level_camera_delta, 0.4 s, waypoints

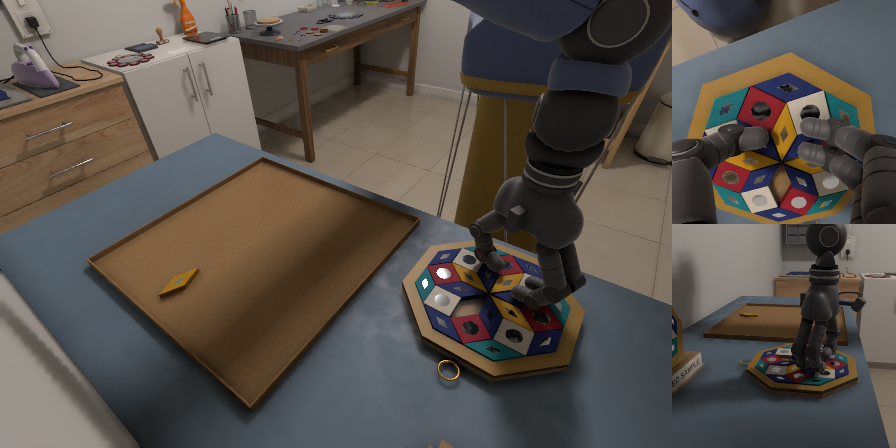R 245 435 369, 0 100 0, 50 0 -86, 32, tips 0 -28 159, 15 26 160, -15 27 161. Camera 461, -3 64 77, 100 5 0

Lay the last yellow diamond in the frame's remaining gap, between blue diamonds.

R477482502501498500501t500500500i500500500m500501500
